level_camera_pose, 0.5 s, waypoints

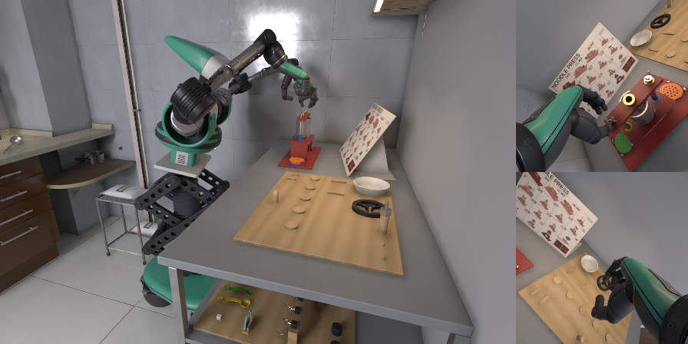R 137 120 1018, 6 100 0, 100 -6 -5, 17, tips 17 24 106, 17 70 108, 6 43 74, -10 40 66, -21 39 59. L 245 189 1486, 0 100 0, -83 -1 56, 26, tips 16 -26 124, 24 -68 125, 6 -67 125, -9 -40 62, -21 -39 56. Base. Camera 447, 0 35 94, 100 0 0
R534530504506600500600494495017t500500500i500500500m500500500r500500500l500500500 L561547622500600500417499556026t500500500i500500500m500500500r500500500l500500500 B500500500

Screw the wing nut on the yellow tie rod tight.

Rt500500501i500499500 L561547621500600500411500454028t499501500r500500504l500500503
